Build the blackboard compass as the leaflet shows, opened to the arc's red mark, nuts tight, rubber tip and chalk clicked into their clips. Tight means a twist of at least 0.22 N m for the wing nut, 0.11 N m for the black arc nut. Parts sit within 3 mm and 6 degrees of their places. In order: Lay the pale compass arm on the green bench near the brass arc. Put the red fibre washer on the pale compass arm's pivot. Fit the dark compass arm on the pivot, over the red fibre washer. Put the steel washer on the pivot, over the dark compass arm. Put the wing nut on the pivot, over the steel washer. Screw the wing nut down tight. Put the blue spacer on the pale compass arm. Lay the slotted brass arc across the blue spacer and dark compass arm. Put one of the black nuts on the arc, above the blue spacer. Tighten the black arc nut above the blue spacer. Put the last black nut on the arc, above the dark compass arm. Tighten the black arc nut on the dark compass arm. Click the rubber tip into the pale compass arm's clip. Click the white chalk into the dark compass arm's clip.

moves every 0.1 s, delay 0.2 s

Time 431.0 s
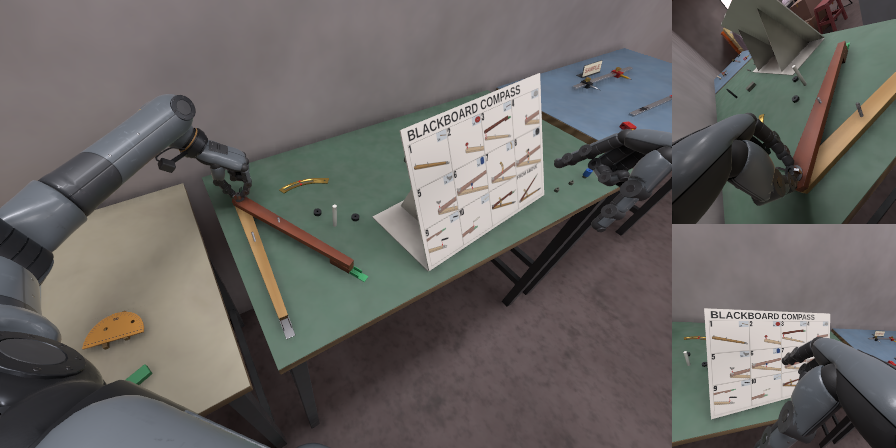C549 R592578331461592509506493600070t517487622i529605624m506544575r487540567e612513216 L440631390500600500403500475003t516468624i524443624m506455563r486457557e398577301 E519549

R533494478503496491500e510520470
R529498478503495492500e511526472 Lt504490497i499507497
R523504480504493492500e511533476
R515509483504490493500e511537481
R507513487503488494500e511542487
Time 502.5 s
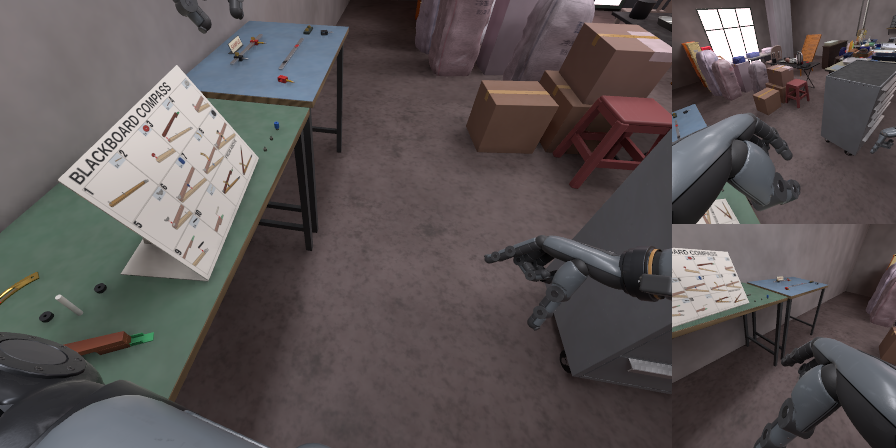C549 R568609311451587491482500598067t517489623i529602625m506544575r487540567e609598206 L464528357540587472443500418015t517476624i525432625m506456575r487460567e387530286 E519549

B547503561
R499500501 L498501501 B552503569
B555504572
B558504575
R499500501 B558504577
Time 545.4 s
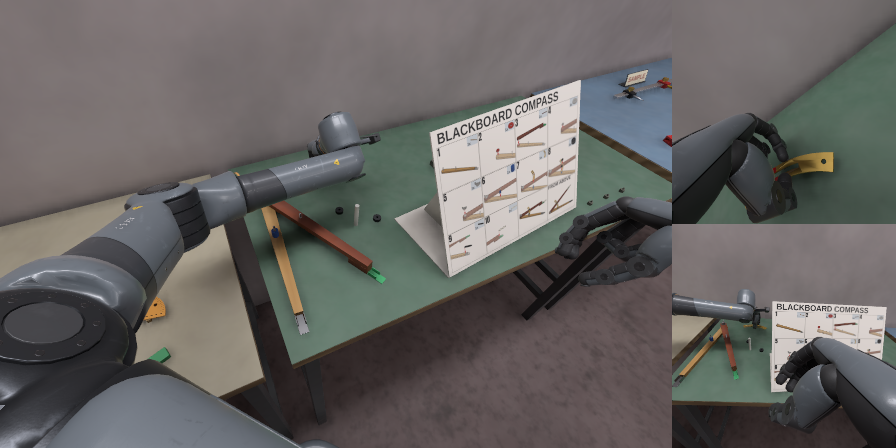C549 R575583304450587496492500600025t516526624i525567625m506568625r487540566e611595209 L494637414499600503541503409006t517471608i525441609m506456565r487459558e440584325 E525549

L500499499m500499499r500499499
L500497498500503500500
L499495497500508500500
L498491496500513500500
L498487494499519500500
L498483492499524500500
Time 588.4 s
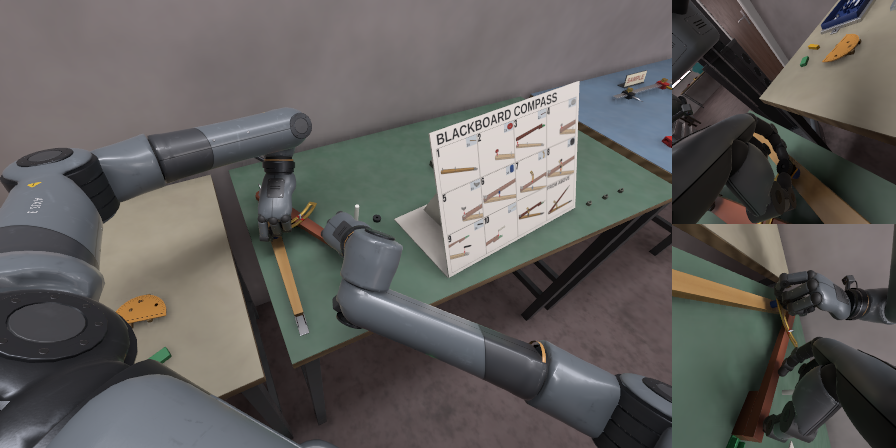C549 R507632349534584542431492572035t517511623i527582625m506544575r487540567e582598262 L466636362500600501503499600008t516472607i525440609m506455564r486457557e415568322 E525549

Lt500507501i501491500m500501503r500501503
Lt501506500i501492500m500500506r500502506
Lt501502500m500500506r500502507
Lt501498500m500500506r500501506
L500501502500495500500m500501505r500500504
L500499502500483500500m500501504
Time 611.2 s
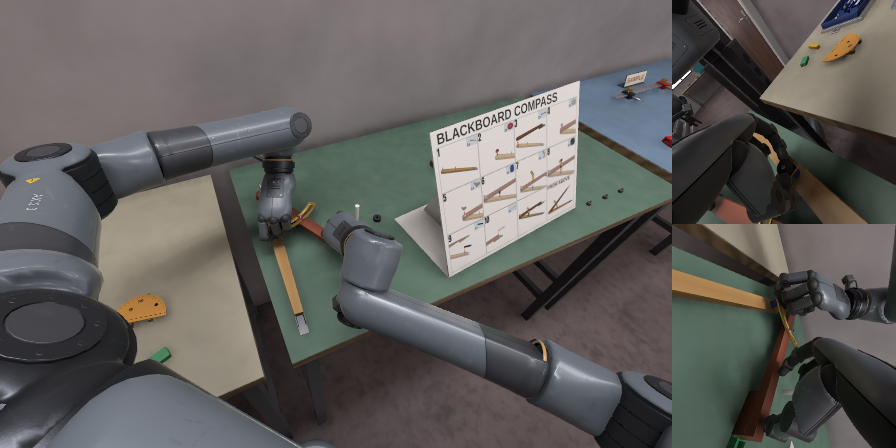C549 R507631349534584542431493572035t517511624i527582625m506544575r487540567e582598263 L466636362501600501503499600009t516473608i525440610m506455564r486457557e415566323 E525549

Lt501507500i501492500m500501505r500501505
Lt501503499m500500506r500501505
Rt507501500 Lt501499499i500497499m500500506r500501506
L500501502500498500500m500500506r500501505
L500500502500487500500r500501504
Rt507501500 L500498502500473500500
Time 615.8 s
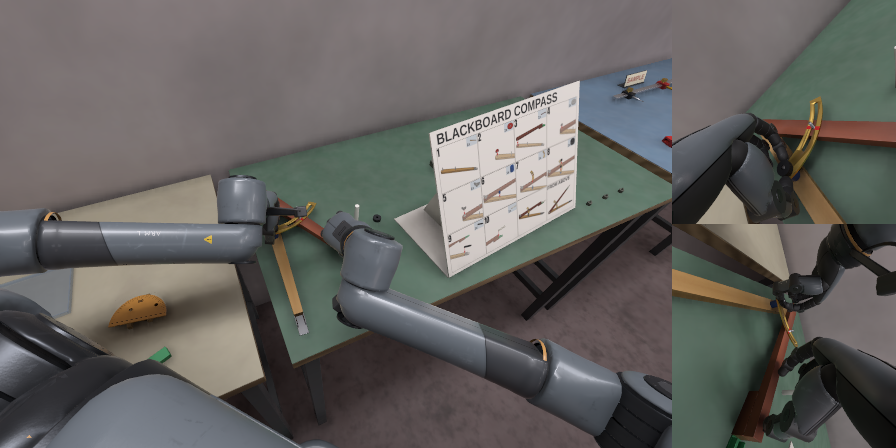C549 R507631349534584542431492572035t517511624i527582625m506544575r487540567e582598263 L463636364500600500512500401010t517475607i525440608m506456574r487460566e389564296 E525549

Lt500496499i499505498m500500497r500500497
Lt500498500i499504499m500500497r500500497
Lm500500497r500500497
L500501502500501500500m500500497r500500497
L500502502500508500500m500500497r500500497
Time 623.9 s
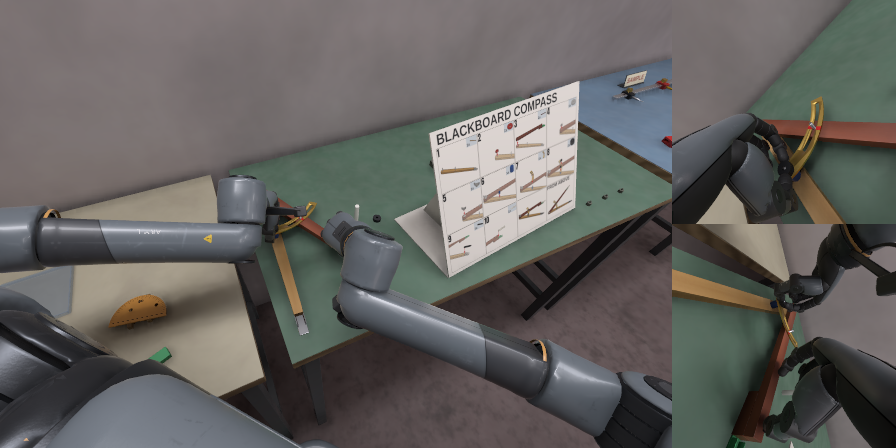C549 R507632349534584542431492572035t517511623i527582625m506544575r487540567e582598263 L463636364500600500512500401006t517472607i525442609m506456573r487460564e389563297 E525549

L500502501500502500500m500500497r500500497
L501502502500509500500t501495497m500500497r500500497
L501502502500518500500
L501502503499531500500m500500497r500499497
L502502503499541500500t501494497i499510494m500500497
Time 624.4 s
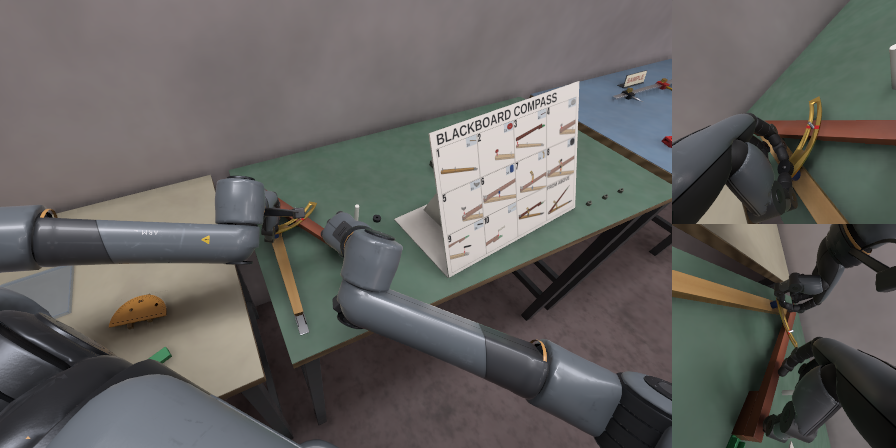C549 R507632349534584542431492572035t517511623i527582625m506544575r487540567e582598263 L463636364500600500507500400006t517471607i525442609m506456568r487459560e389561296 E525549

Rt507501500 L502502502499542500500m500500497r500499498
L502502501499540500500t501492496i499512493m500499498r500499499
Ri500501500 L502502501499536500500t501489495i499514491r500499499e507479507
L502502502500530500500t502487494i499516490
Rt507501501 L501502502500525500500t503485493i499517488
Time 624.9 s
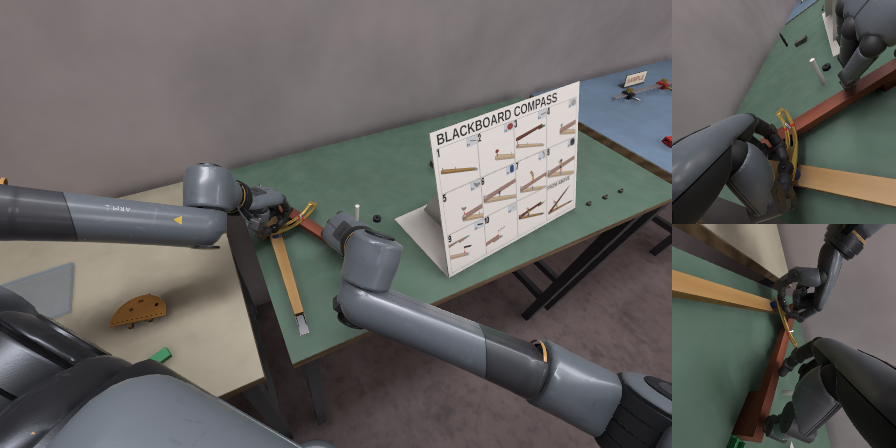C549 R507632349534584542431492571035t517511623i527582625m506544575r487540567e582598263 L464636365499600500442499418006t517471607i525441609m506456564r487458557e388545295 E525549

L500502502500523500500t503484492i499518487e506497509
L501502501500524500500
L501502501499527501500i499518488
L502502501499531501500
L502502500499533500500t502486493m500500499
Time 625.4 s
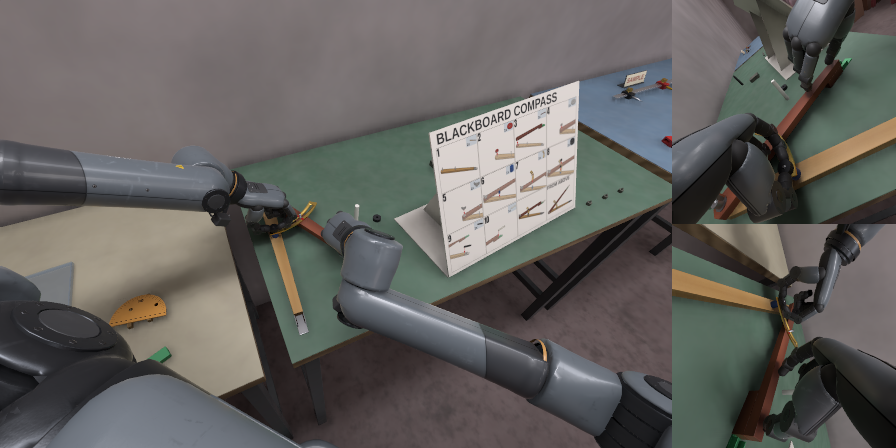C549 R507631349534584542431492572035t517511624i527582625m506544575r487540567e582598263 L464636365500600501408500460006t518471607i525441609m506455564r486457557e391542301 E525549

L502502500499539500500t502485493
L502501500500546501500
L502501499500550501500t502484492e521529525
L501501499500551501500
Rt507500500 L501502499499551501500
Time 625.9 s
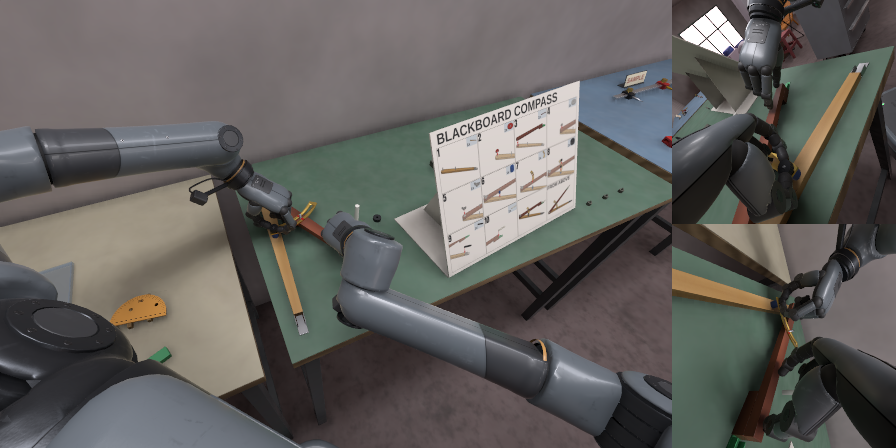C549 R507631349534584542431492572035t517511624i527582625m506544575r487540567e582598263 L466636364500600501402500522006t518471607i525442609m506455563r486457557e396553307 E525549

L500502500500551501500
L500502500500550501500e529512521
L499502500500548501500
L499501500500539501500
L499501501501527501500t501486494i499516490
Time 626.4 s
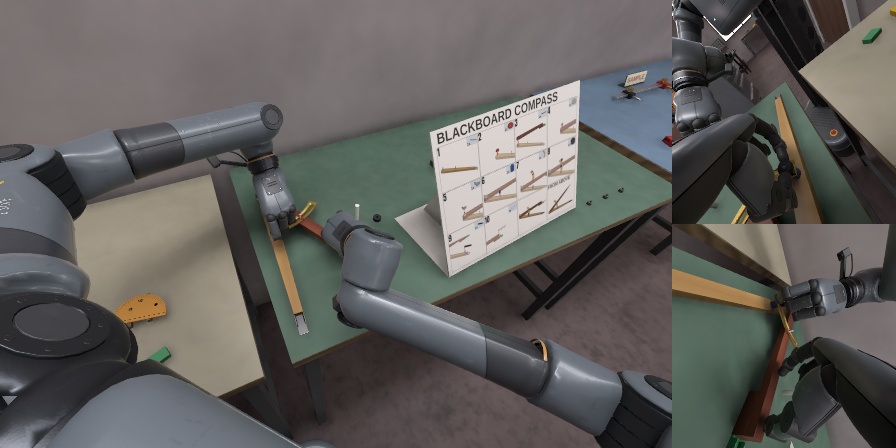C549 R507631349534584542431492572035t517511623i527582625m506544575r487540567e582598263 L466636363501600500469500595006t518471607i525441609m506455563r486457557e412565321 E525549

L499501502501515501500t500494498i499507497
Lt500501500i500499500
L500502502500501501500
Lt500502500i500498500
Lt500503500i500498500
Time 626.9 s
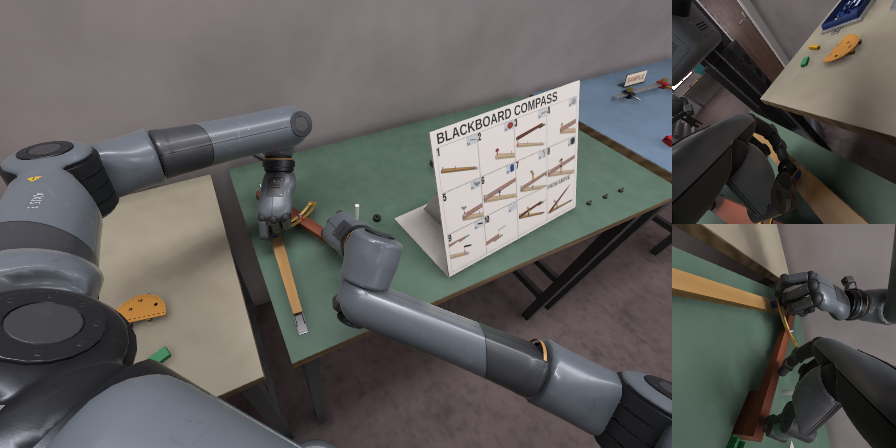C549 R507631349534584542431492572035t517511623i527582625m506544575r487540567e582598263 L466635362500600500503500600007t517472608i525441610m506455563r486457557e416566323 E525549

Lt500505500i500495500m500500501
Lt500506500i501490499m500501505r500501505
Lt500502500i501490499m500500506
Lt500499500i501495500m500500506r500501505
L500501501500499500500i500500501m500500506r500501505
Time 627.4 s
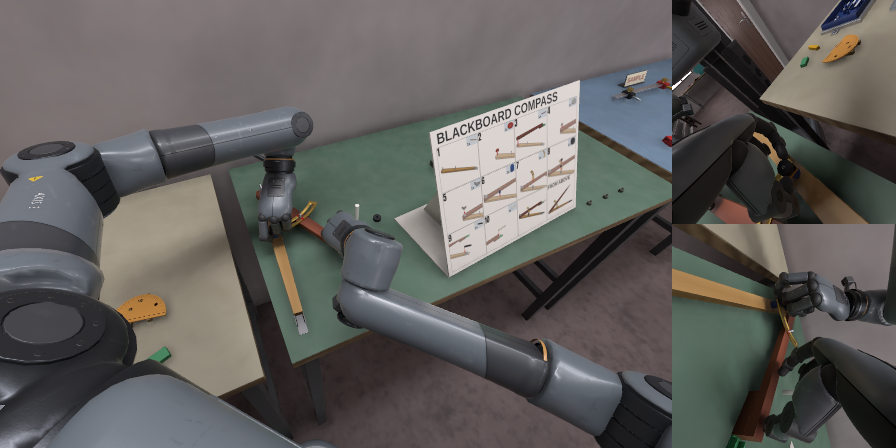C549 R507631349534584542431492572035t517511623i527582625m506544575r487540567e582598263 L466636362500600500504500600017t517478608i526433609m506456566r487458559e416566323 E525549

L500500502500489500500i500502500m500500505r500501505
L500498503500476500500m500501504
L500499504499462500500e483492490
L500500504500452499500m500500501e475488484
Ri500500499 L500500504500447499500e470485479
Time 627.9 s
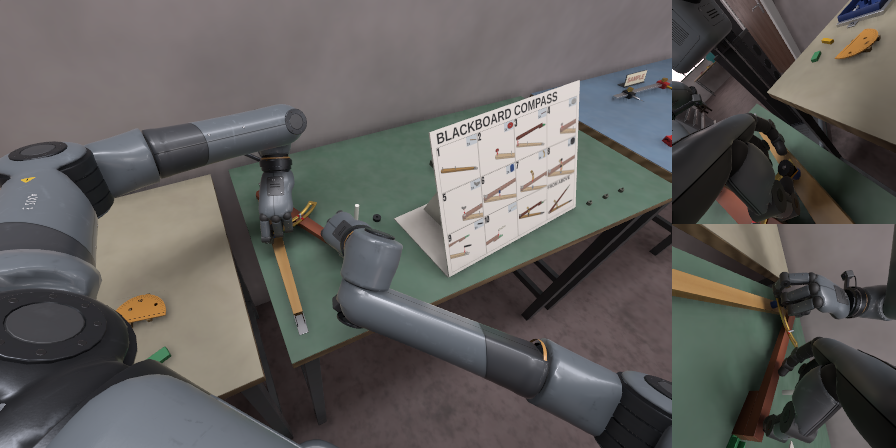C549 R507631349534584542431492572035t517511623i527582625m506544575r487540567e582598263 L466635363500600501479499598016t518476608i526431609m506456574r487460566e412564321 E525549

L500500503500447499500e470481477
L500501504500446499500
Rt508501501 L499501504500446499500
Ri500500501 L499501503500448499500
L499501502500450500500
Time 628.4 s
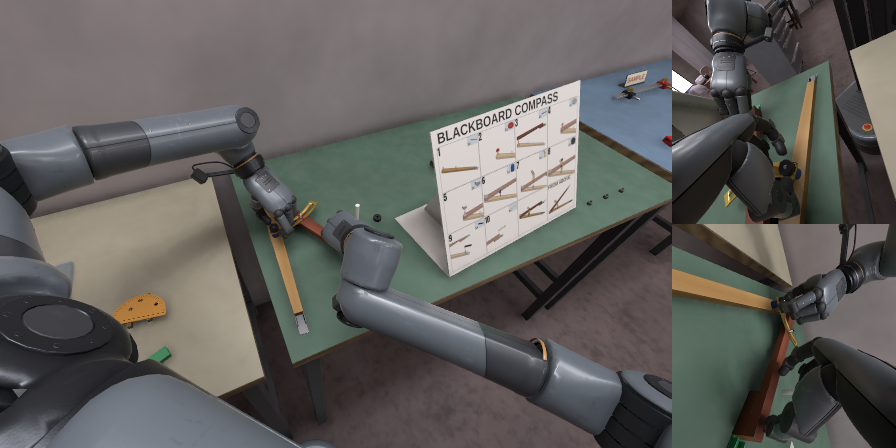C549 R507631349534584541431493572035t517511623i527582624m506544575r487540567e582598263 L465635364499600500407499537016t518476608i526431609m506456575r487460566e396553308 E525549

L499502501500457500500
L499501501500468499500
L499501502500475499500
Ri500499500 L499502502501477499500
L500502501501476499500
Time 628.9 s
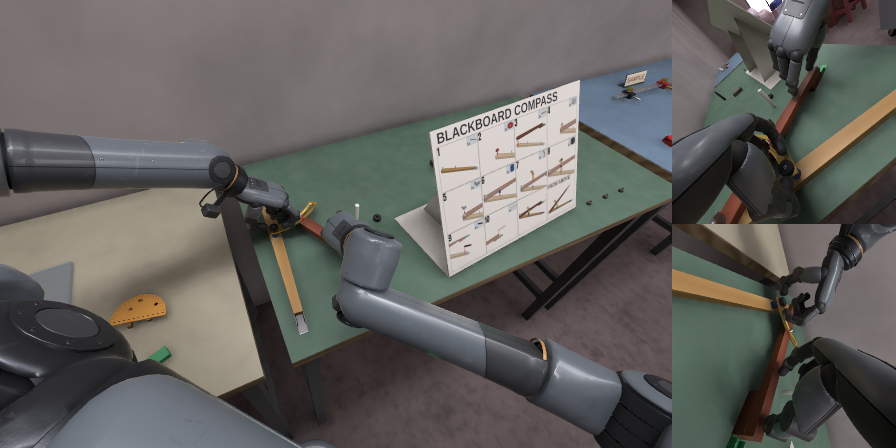C549 R507631349534584542431493572035t517511624i527582625m506544575r487540567e582598263 L464635365499600500406499466016t518476608i526431609m506456575r487460566e391542301 E525549

Rt508500500 L501501500500476500500
L501501500499476500500
L500501502500475499500e495511494
L500501502501474499500
Ri500500501 L498501501500466500500e494523495
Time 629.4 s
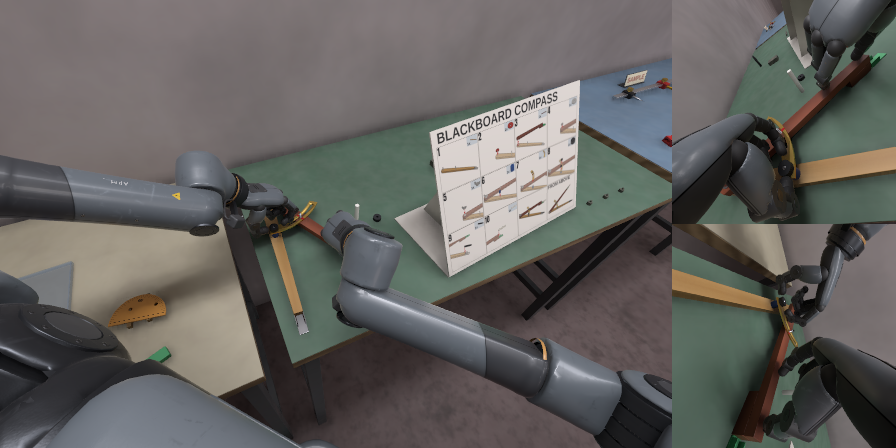C549 R507631349534584542431492572035t517511623i527582625m506544575r487540567e582598263 L464635364499600499433499426016t518476608i526431609m506456575r487460566e389542296 E525549

L498500502500455500500
L498501501501454500500
L499500501501461500500e505537507
L500501501500476500500
hold
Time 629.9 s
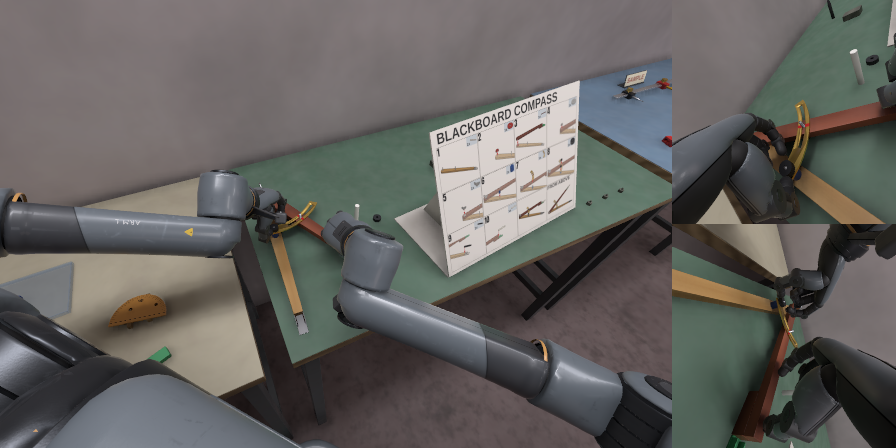C549 R507631349534584542430492571035t517511623i527582625m506544575r487540567e582598263 L463635364500600500497500400016t518476608i526431609m506456575r487460566e388559296 E525549

L500502501499498501500
hold
Ri500500499 L501501502500500500500
hold
hold
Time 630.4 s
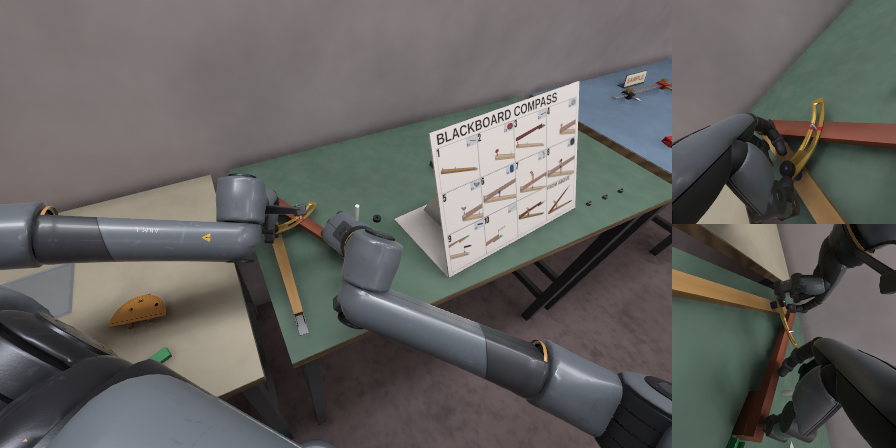C549 R507631349534584542430492571035t517511623i527582625m506544575r487540567e582598263 L463635364500600500512500401016t518476608i526431609m506456575r487460566e389562297 E525549

L500502501
L500503501
L500503501
Ri500500501 L500503501t500499500i500501500
L500503501t500495500i500505500
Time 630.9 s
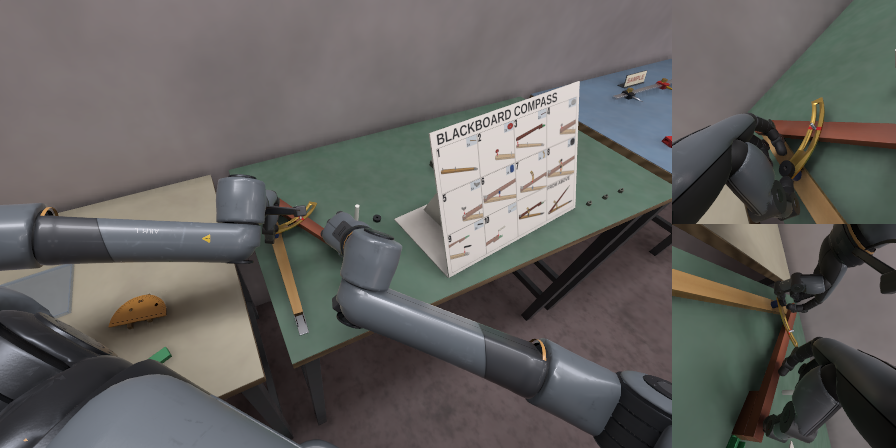C549 R507632349534584542431493572035t517511623i527582624m506544575r487540567e582598263 L463635364500600500512500401016t518476608i526431609m506456575r487460566e389562297 E525549

hold
Li500505500
Lt500501500i500505500
Rt508501501 Lt500503500i500505500
Li500505500
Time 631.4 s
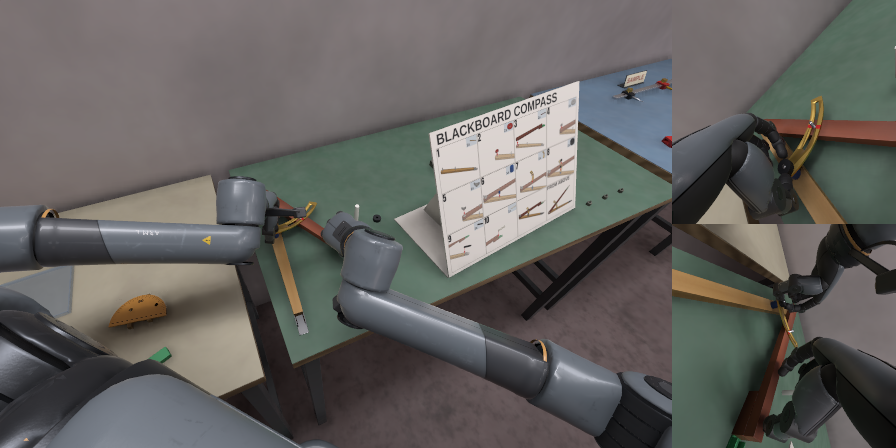C549 R507632349534584542431492571035t517511623i527582625m506544575r487540567e582598263 L463636364500600500512500401009t518472608i525437609m506456575r487460566e389562297 E525549

Lt500500499i500501500
L501501502499500500500t501490497i500507496m500500498r500500499
Lt502482493i499514491m500500497r500500497
Rt508500500 Lt502483493i499515490m500500497
L500501501t501488495i499511493m500500497r500500497
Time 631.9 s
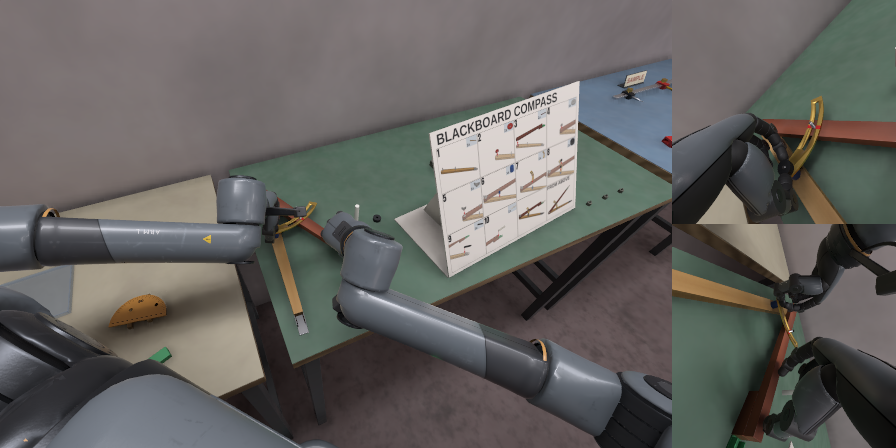C549 R507631349534584542431492572035t517511624i527582625m506544575r487540567e582598263 L463636364500600500512500401006t517472607i525441608m506456574r487460566e389562297 E525549

Lt501490496i499510494m500500497r500500497
Ri500500499 Lm500500497r500500497
Li499511494m500500497r500500497
Lt502489495i499511493m500500497r500500497
Lt502487495i499514493m500500497
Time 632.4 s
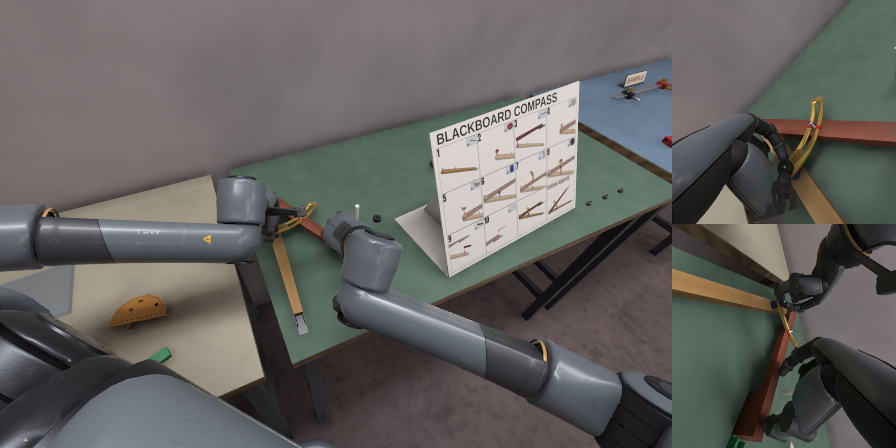C549 R507632349534584542431493572035t517511623i527582624m506544575r487540567e582598263 L463636364500600500512500401006t517471607i525441609m506456568r487460560e389562297 E525549

Lt502486494i499515492m500500497r500499498
Ri500500501 Lt503485494
L500502502500502500500i499515491m500499498r500499499
L501502502500505500500t503484493r500499499
L501502502500513500500t503482492i499517489r500499499
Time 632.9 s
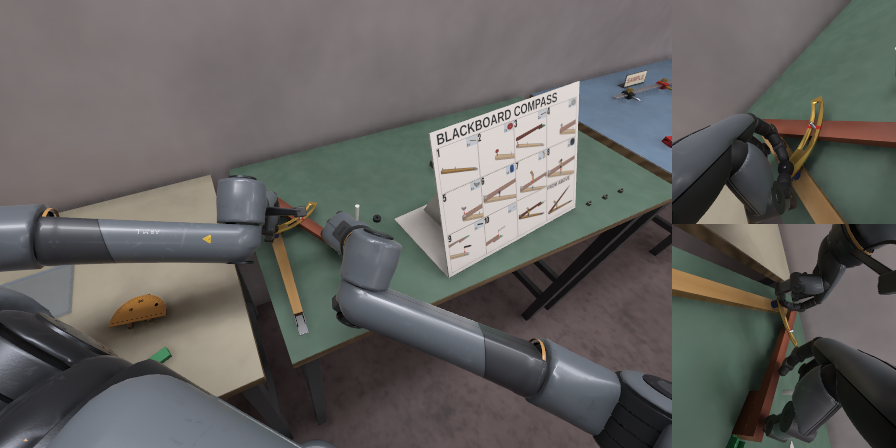C549 R507632349534584542431493572035t517511623i527582625m506544575r487540567e582598263 L463636364500600500511500401006t517471608i525441609m506456564r487459557e389562297 E525549

L501502502499523500500t503480490i499519487r500499499
L501502502499525500500t503479489i498520486
L502502502500520500500t503478489
L501502501500512500500
L501502501
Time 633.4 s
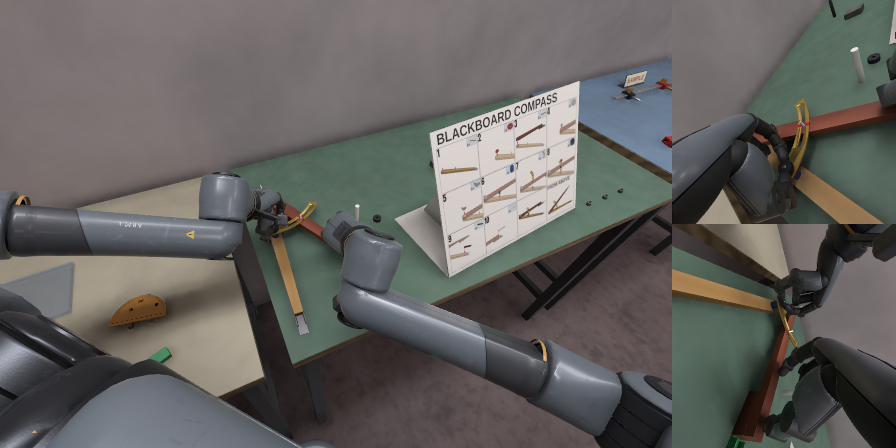C549 R507632349534584542431492572035t517511624i527582625m506544575r487540567e582598263 L463636364500600500477500403006t517471608i525441609m506455563r486457556e387552295 E525549

hold
L501502501499501500500
hold
L501502501500500500500
hold
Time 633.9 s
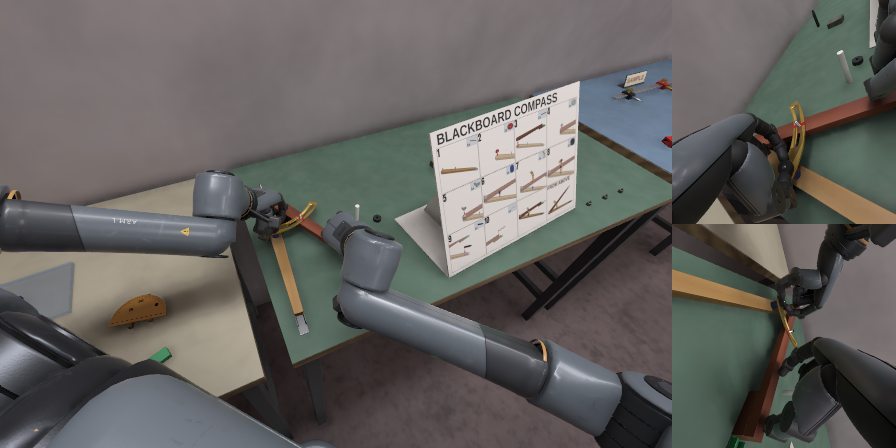C549 R507632349534584542431492572035t517511624i527582625m506544575r487540567e582598263 L463636364500600500472500404006t517470608i525441609m506455563r486457556e387551295 E525549

hold
L501502501499505500500
L501502502499511500500
L501502502500513500500
L501502501500512500500
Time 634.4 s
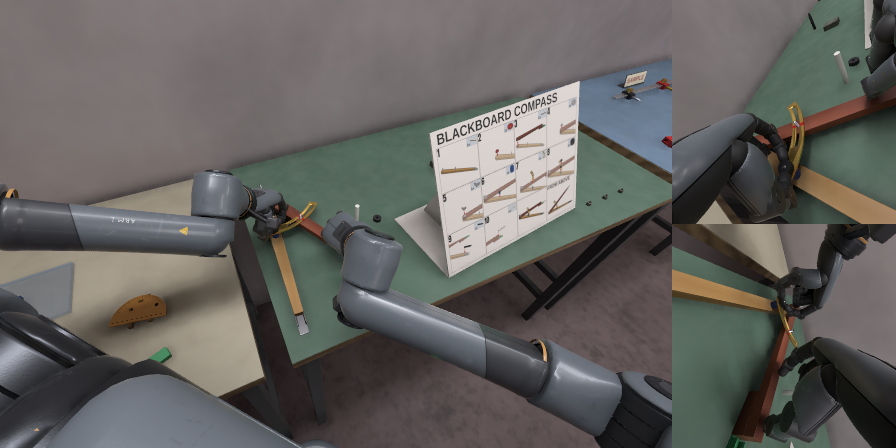C549 R507632349534584542431492572035t517511624i527582625m506544575r487540567e582598263 L463636364500600500468500405006t517470608i525441609m506455563r486457556e387550295 E525549

L501502501
L501502501499503500500
hold
L501502502500500501500
hold
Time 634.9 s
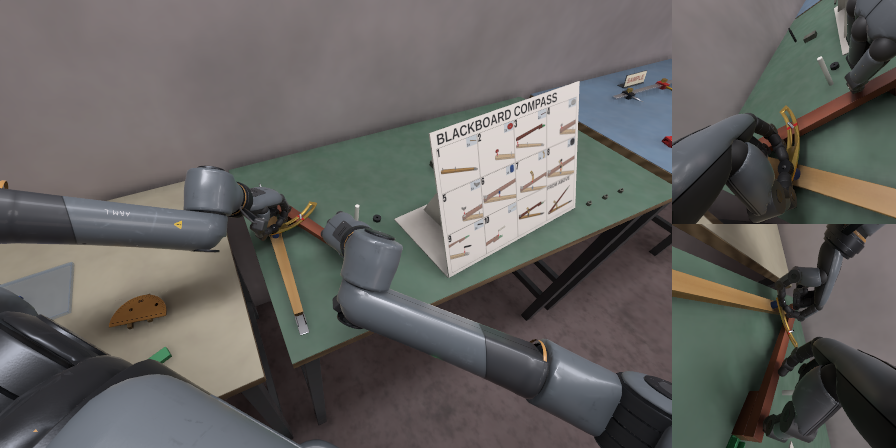C549 R507632349534584542431492572035t517511624i527582625m506544575r487540567e582598263 L464636364500600500455500411006t517470608i525441609m506455563r486457556e388547295 E525549

hold
L501502502499505500500
L501502502499510500500
L501502501500513500500
L501502501500512500500
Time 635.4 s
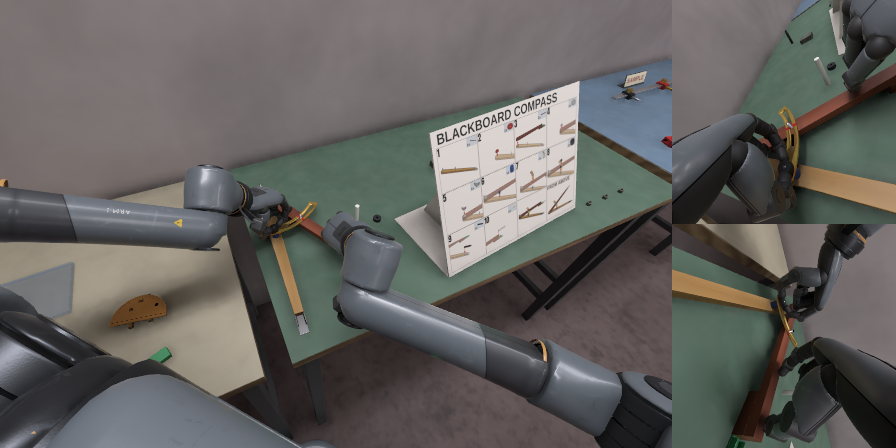C549 R507632349534584542431492572035t517511624i527582625m506544575r487540567e582598263 L464636365500600500450500413006t517470608i525441609m506455563r486457556e388547295 E525549

L501502501500508500500
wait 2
Lt503484492i499516490
Lt501494498i500506497
Lt500501500i500499500
Ri500501500 Lt500501500
Lt500502500i500498500
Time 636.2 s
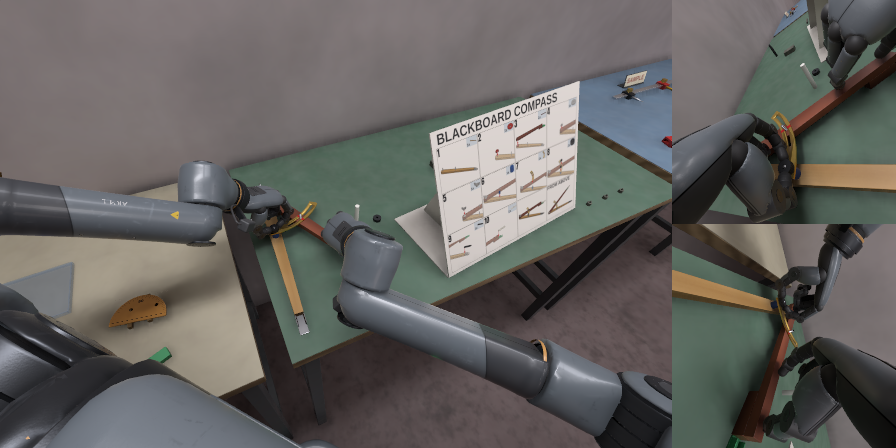C549 R507632349534584542431492572035t517511624i527582625m506544575r487540567e582598263 L464636365500600501439501421006t518471608i525441609m506455563r486457556e388544295 E525549

Lt500503500i500498500
Lt500506500i501493500m500501502r500501502
Lt500506500i501490499m500501505r500501505
Lt500502500i501491499m500500506r500503506
Li500496500m500500506r500502506
L500501502499498500500i500501500m500500506r500501505
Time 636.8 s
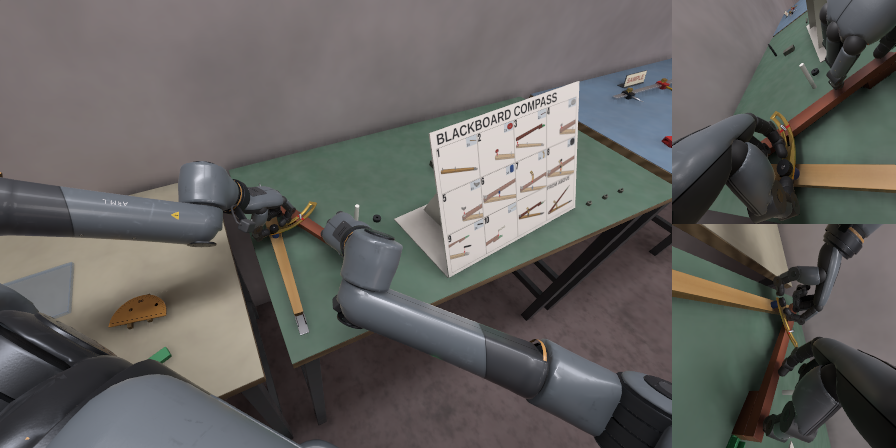C549 R507632349534584542431492572035t517511623i527582625m506544575r487540567e582598263 L464636364500600500439500421017t517478608i526432609m506456567r487458560e388544295 E525549

L500500501499488500500t500499500m500501505r500500504
L500499501500477500500i500502500
L499499500500465500500
L498500501500457500500e500531504
L498500501500460500500
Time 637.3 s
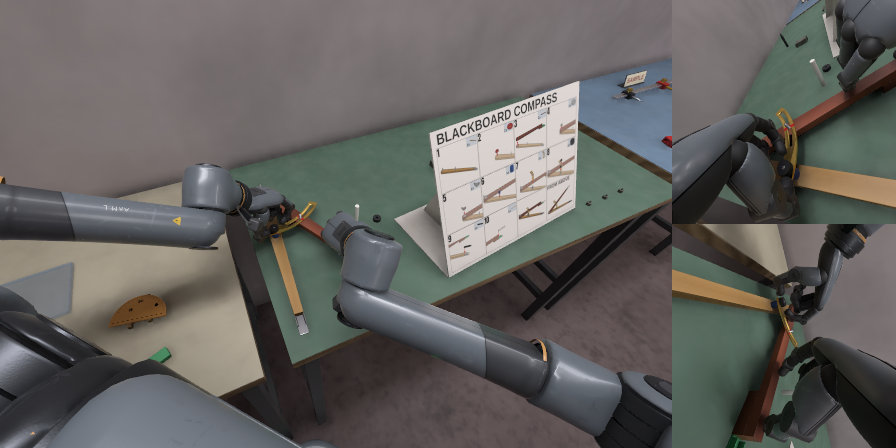C549 R507632349534584542431492572035t517511623i527582625m506544575r487540567e582598263 L463636364500600500459500409016t518476608i526431609m506457574r487460566e387549295 E525549

L499501501500469500500
L500502500499483501500
hold
hold
L500501502500500500500
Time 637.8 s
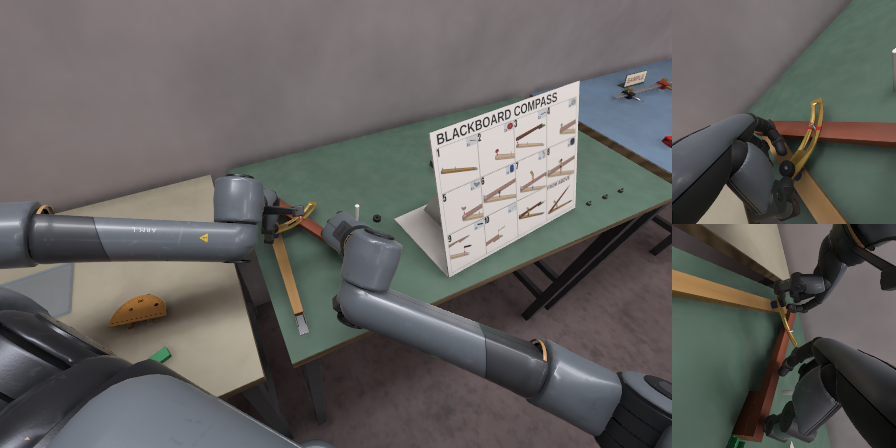C549 R507631349534584542431492572035t517511623i527582625m506544575r487540567e582598263 L463635364500600500512500401016t518476608i526431609m506457575r487460566e389561297 E525549

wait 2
L500502501
Rt508500500 L500503502
L500503502
L501503502
Lt500498500i500502500
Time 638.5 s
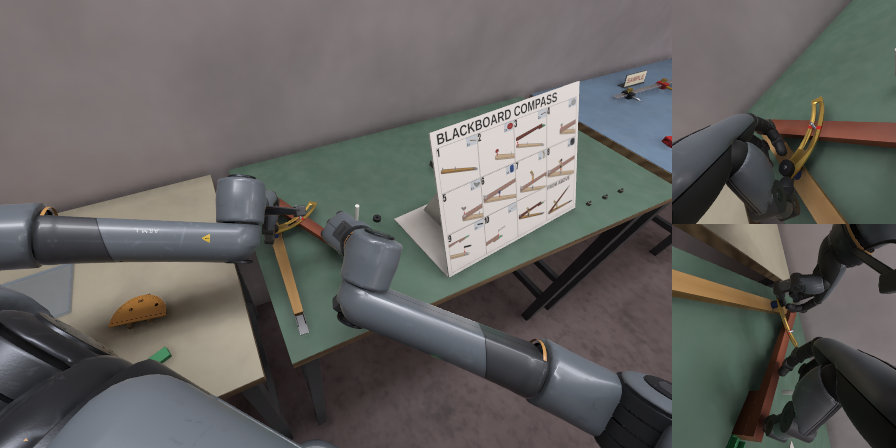C549 R507631349534584542431492572035t517511623i527582625m506544575r487540567e582598263 L463636364500600500512500401016t518476608i526431609m506457575r487460566e389561297 E525549

Lt500496500i500505500
hold
Lt500497500i500505500
Lt500498500i500505500
Lt500503500i500505500
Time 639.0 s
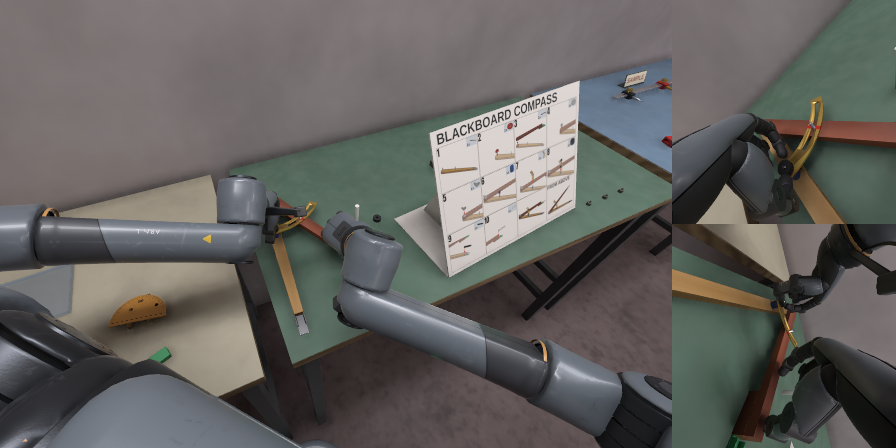C549 R507631349534584542430492571035t517511623i527582625m506544575r487540567e582598263 L463636364500600500512500401010t518473608i525437609m506457575r487460566e389562297 E525549

Li500505500
Ri500500501 Li500502500
Lt501491497i500506496m500500499r500500499
Lt502482494i499513492m500500497r500500497
Lt503478490i499518487
Rt507501501i500501500 L500501501t502483493i499515490m500500497r500500497
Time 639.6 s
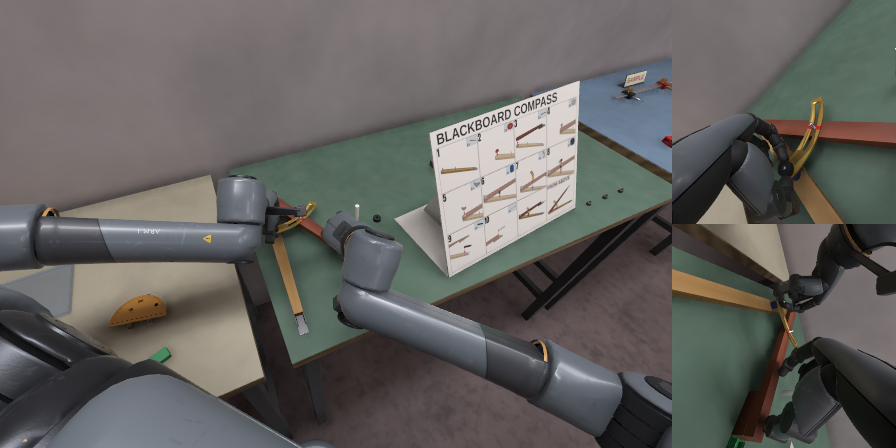C549 R507631349533584542430492571035t517511623i527582625m506544575r487540567e582598262 L463636364500600500512500401006t518472607i525442608m506457574r487460566e389562297 E525549

Lt502482492i498518489m500500497r500500497
Ri500501499 Lt502482491i498518488m500500497r500500497
Lt503481491m500500497r500500497
Li498519487m500500497r500500497
Lt503481490m500500497
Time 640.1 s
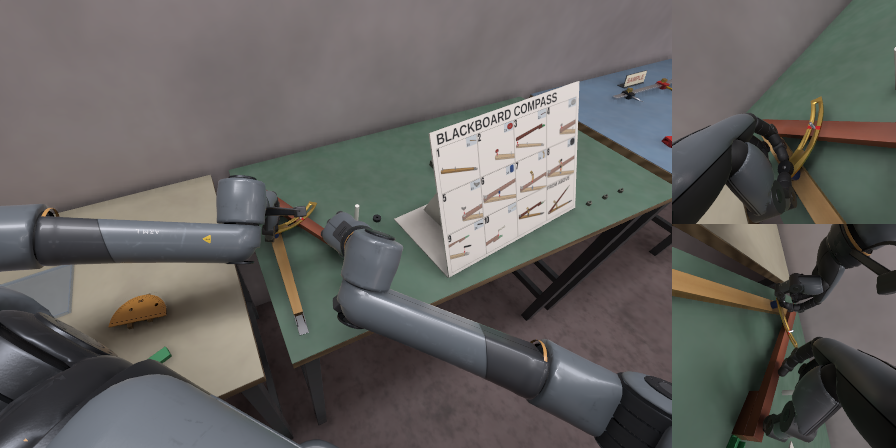C549 R507631349534584542431492572035t517511624i527582625m506544575r487540567e582598263 L463636364500600500512500401005t517470607i525441609m506456569r487460561e389562297 E525549

Lt503480490i498520486m500500497r500499498
hold
hold
Ri500499501 Lm500499499r500499499
L500502502500504500500
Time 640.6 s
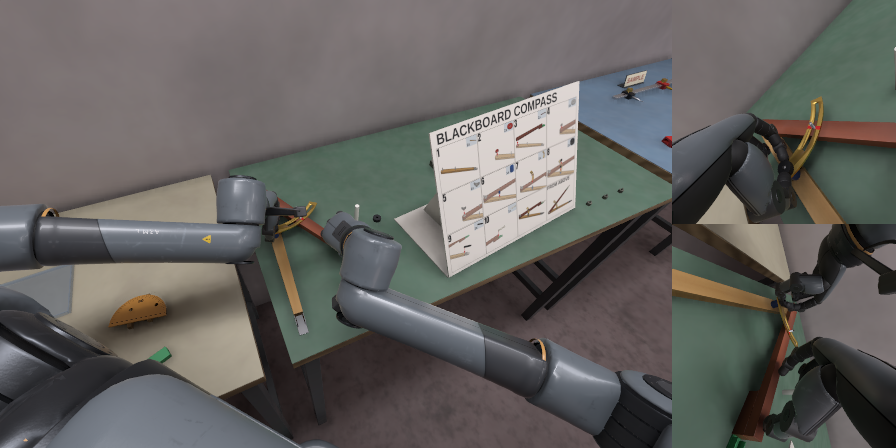C549 R507631349534584541431493572035t517511624i527582625m506544575r487540567e582598263 L463636364500600500512500401005t517470608i525441609m506456565r487459558e389562297 E525549

L500502502500509500500
Rt507500500 L500502502499512500500
L501502502499513500500
L501502502500509500500
L500502502500504500500
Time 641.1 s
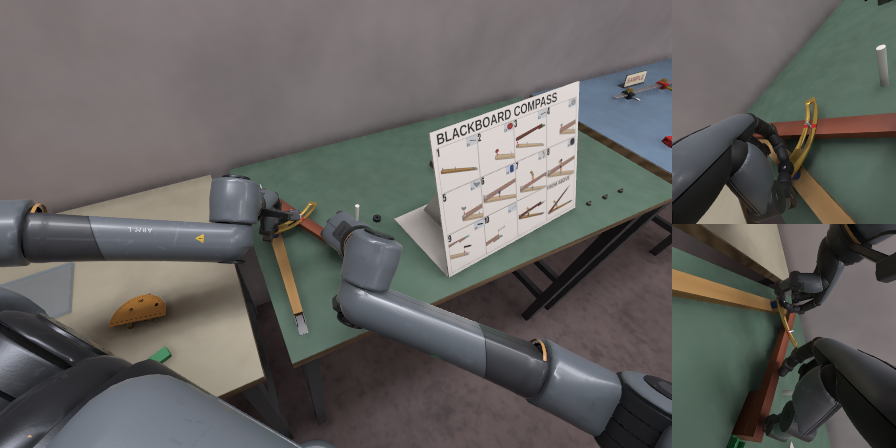C549 R507631349534584542431492572035t517511623i527582625m506544575r487540567e582598263 L463636364500600500497500400005t517470608i525441609m506455564r487458557e388557296 E525549

hold
hold
L500502502499505500500
L501502502499511500500
Ri500500499 L501502502500513500500
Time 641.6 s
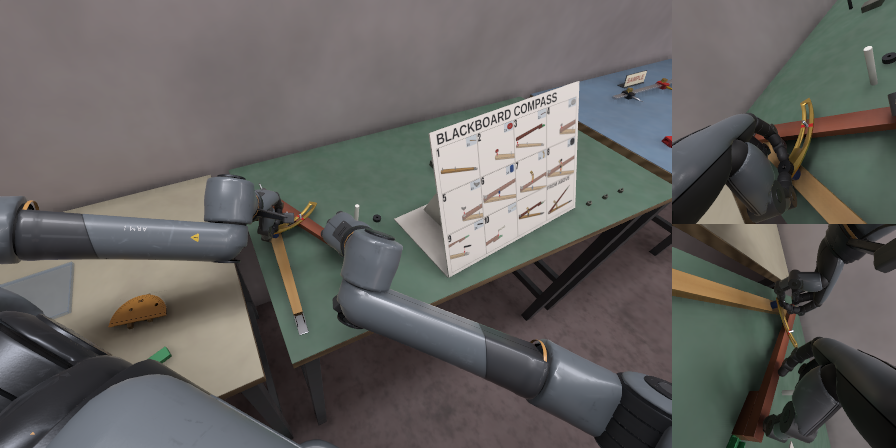C549 R507631349534584542431492572035t517511623i527582625m506544575r487540567e582598263 L463636364500600500491500400005t517470608i525441609m506455564r487458557e388556296 E525549

L501502502500512500500
L501502502499508500500
hold
hold
L501502501500506500500
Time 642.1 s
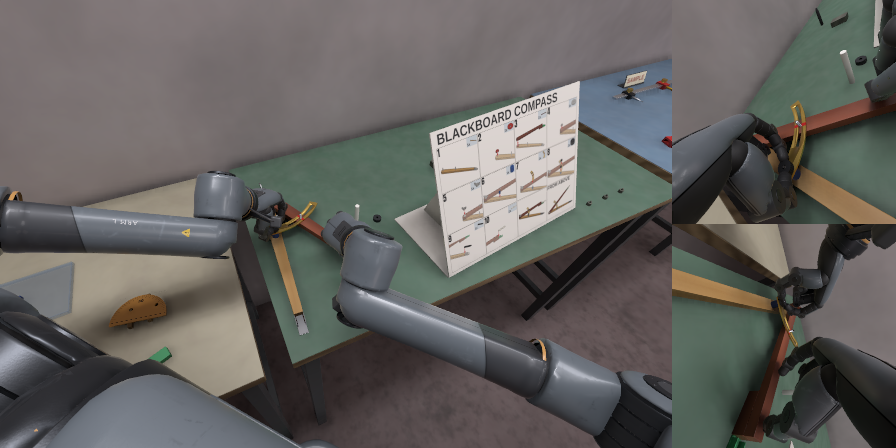C549 R507632349534584542431493572035t517511623i527582624m506544575r487540567e582598263 L463636364500600500475500403005t518470608i525441609m506455564r487458557e387551295 E525549

Ri500500501 L501502502500511500500
Rt507501501 L501502502499513500500
Ri500500501 L501502502499512500500
L501502502500508500500
hold
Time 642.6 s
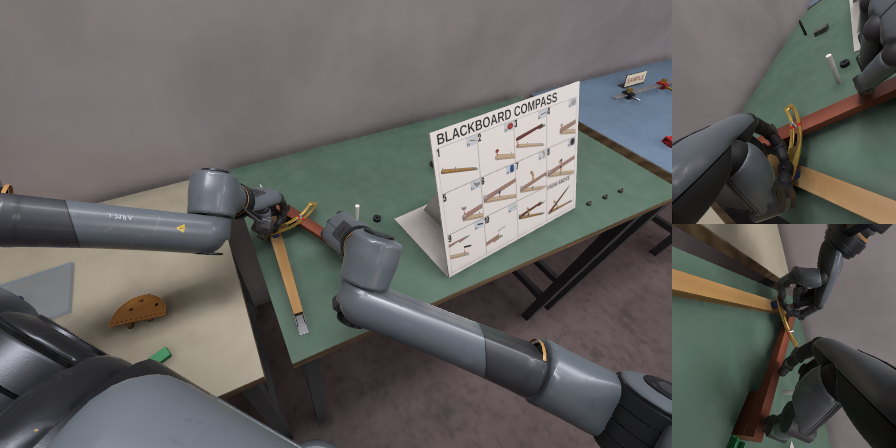C549 R507631349534584542431492572035t517511623i527582625m506544575r487540567e582598263 L463636364500600500461500408005t518470608i525441609m506455564r487458557e387548295 E525549

hold
hold
L501502502499506500500
L501502502499511500500
L501502502500513500500
Rt507500500 L501502502500512500500
